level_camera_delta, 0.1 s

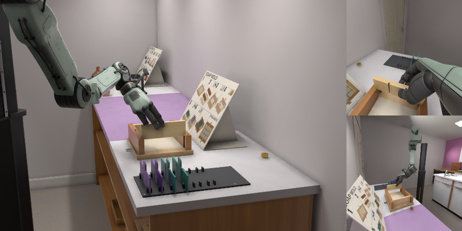R -63 431 1627, 50 86 12, 24 0 -97, 8, tips 19 42 148, 30 69 150, 8 69 150, -13 51 67. Base. Camera 559, 0 24 97, 100 1 0

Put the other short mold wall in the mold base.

R500504500500500500492t502521492i498489496m499490495r500500500 B500500500
